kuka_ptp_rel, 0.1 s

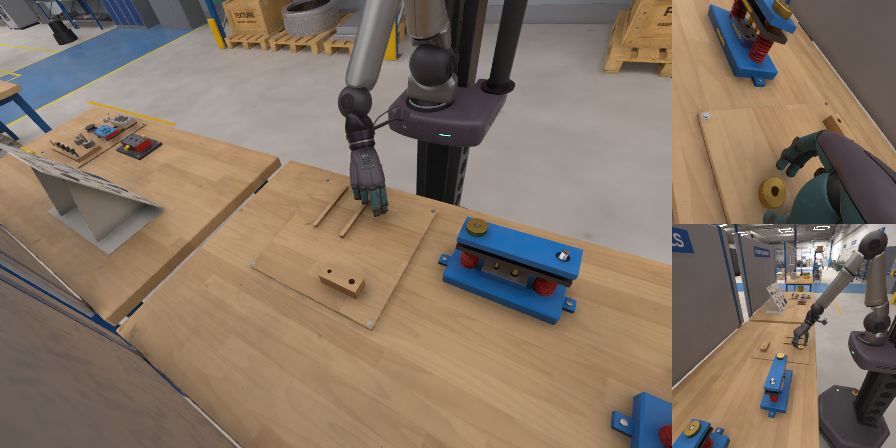R joints 4 19 -6 127 78 30 -118, 442 33 28, 0 0 -100, 77 63 0, 46, tips 14 16 124, 24 77 125, 6 77 125, -10 40 66, -21 39 59. Torso joints 650. Base. Camera 905 339 575, -48 -48 -73, -56 81 -17

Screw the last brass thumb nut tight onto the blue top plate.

PTP_REL {A1 0.23, A2 0.39, A3 0.14, A4 0.14, A5 0.84, A6 -0.05, A7 -1.07}
GRIP(45.8)
